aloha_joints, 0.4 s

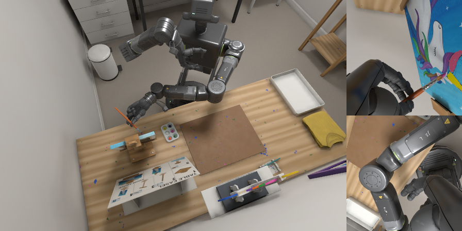R joints 117 15 -50 87 -55 99 -30, 337 73 460, -45 84 -30, 27 -19 -94, 72, tips 15 3 124, 24 90 126, 6 90 125, -10 41 66, -21 40 59. L joints 101 -2 -93 74 2 -57 -49, 690 -139 311, 88 9 47, -41 67 63, 4, tips 15 -36 124, 24 -56 126, 6 -55 125, -10 -43 56, -22 -42 51. Torso joints 198. Base. Camera 955 176 1145, -40 -16 -90, -35 94 -1
[1.763, -0.039, -1.624, 1.286, 0.038, -0.990, -0.852, 0.04, 0.015, -0.036, 0.124, 0.024, -0.056, 0.126, 0.006, -0.055, 0.125, -0.010, -0.043, 0.056, -0.022, -0.042, 0.051, 2.034, 0.258, -0.881, 1.510, -0.966, 1.729, -0.532, 0.75, 0.015, 0.003, 0.124, 0.024, 0.090, 0.126, 0.006, 0.090, 0.125, -0.010, 0.041, 0.066, -0.021, 0.040, 0.059, 0.198, 0.000, 0.000, 0.000]

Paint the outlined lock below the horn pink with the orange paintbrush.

[1.752, -0.041, -1.624, 1.284, 0.025, -0.992, -0.840, 0.00, 0.016, -0.046, 0.121, 0.023, -0.051, 0.124, 0.006, -0.051, 0.122, -0.010, -0.043, 0.056, -0.022, -0.042, 0.050, 2.034, 0.258, -0.881, 1.510, -0.966, 1.729, -0.532, 0.76, 0.015, 0.002, 0.124, 0.024, 0.090, 0.126, 0.006, 0.091, 0.125, -0.010, 0.041, 0.066, -0.021, 0.040, 0.059, 0.198, 0.000, 0.000, 0.000]
